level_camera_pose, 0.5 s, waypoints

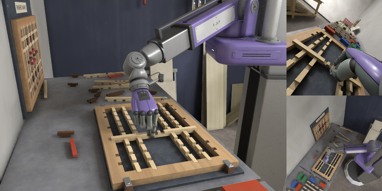R 25 371 687, 6 99 -8, 24 -9 -97, 0, tips 16 43 121, 16 62 122, 7 33 73, -8 29 66, -17 30 58. Base. Camera 1202, 0 34 94, 100 0 0
R506593422506599492524491403000t500500500i500500500m500500500r500500500l500500500 B500500500

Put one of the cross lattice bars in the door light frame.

R506596422507599492524490403001t507539473i509458478m500500498r500500498
